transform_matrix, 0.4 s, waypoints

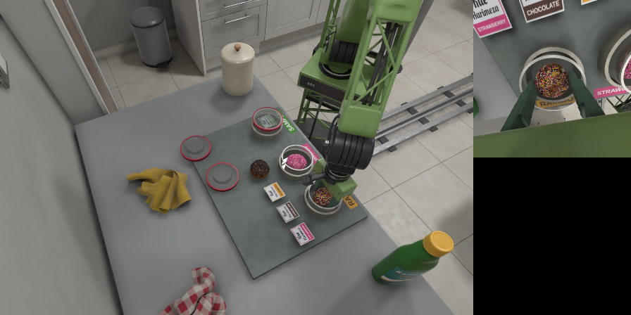R 723 208 46, 0 0 -100, -49 -87 0, 55. Camera 1205 221 834, -48 -32 -82, -55 84 0
matrix: 0.870 -0.492 -0.002 0.723 -0.492 -0.870 -0.002 0.208 0.000 0.002 -1.000 0.046; gripper: 0.055

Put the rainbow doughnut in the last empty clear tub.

matrix: 0.870 -0.493 -0.001 0.722 -0.493 -0.870 -0.002 0.208 0.000 0.002 -1.000 0.045; gripper: 0.058
